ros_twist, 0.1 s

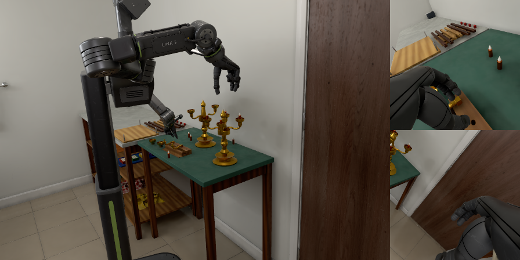R 304 -453 521, 0 0 -100, 94 34 0, 55, tips 13 5 105, 20 73 106, 5 73 105, -8 34 55, -17 33 50. L 325 458 92, 36 6 -93, 16 -99 0, 32, tips 12 -17 105, 20 -62 105, 5 -62 105, -8 -34 56, -18 -33 50. Base. Camera -82 -1378 695, 27 92 -29, 95 -30 -6

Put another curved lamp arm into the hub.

right_twist: {linear: {x: 0.000, y: 0.000, z: 0.000}, angular: {x: 0.00, y: 0.00, z: 0.00}}
right_gripper: {position: 0.055}
right_thumb: {thumb_x: 0.000, thumb_y: 0.000, thumb_z: 0.000}
right_index: {index_x: 0.000, index_y: 0.000, index_z: 0.000}
right_middle: {middle_x: 0.000, middle_y: 0.000, middle_z: 0.000}
right_ring: {ring_x: 0.000, ring_y: 0.000, ring_z: 0.000}
right_little: {little_x: 0.000, little_y: 0.000, little_z: 0.000}
left_twist: {linear: {x: -0.071, y: 0.060, z: -0.006}, angular: {x: 0.01, y: -0.04, z: 0.29}}
left_gripper: {position: 0.032}
left_thumb: {thumb_x: 0.000, thumb_y: 0.000, thumb_z: 0.000}
left_index: {index_x: 0.000, index_y: 0.000, index_z: 0.000}
left_middle: {middle_x: 0.000, middle_y: 0.000, middle_z: 0.000}
left_ring: {ring_x: 0.000, ring_y: 0.000, ring_z: 0.000}
left_little: {little_x: 0.000, little_y: 0.000, little_z: 0.000}
cmd_vel: {linear: {x: 0.000, y: 0.000}, angular: {z: 0.00}}
